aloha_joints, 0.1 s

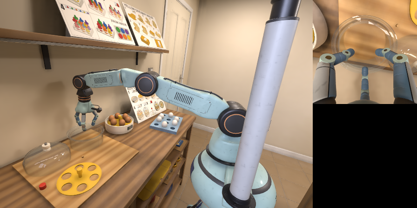R joints -14 65 33 -1 75 -59, 692 169 122, 4 1 -100, 29 96 2, 58, tips 0 -37 147, 32 19 147, -32 19 147. Torso joints 317. Base. Camera 21 619 540, 43 -83 -34, -87 -49 8
[-0.239, 1.140, 0.574, -0.019, 1.309, -1.036, 0.41, 0.000, -0.037, 0.147, 0.032, 0.019, 0.147, -0.032, 0.019, 0.147, 0.317, 0.000, 0.000, 0.000]

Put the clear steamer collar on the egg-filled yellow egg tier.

[-0.240, 1.188, 0.553, -0.019, 1.281, -1.034, 0.73, 0.000, -0.061, 0.147, 0.053, 0.030, 0.147, -0.053, 0.031, 0.147, 0.317, 0.000, 0.000, 0.000]
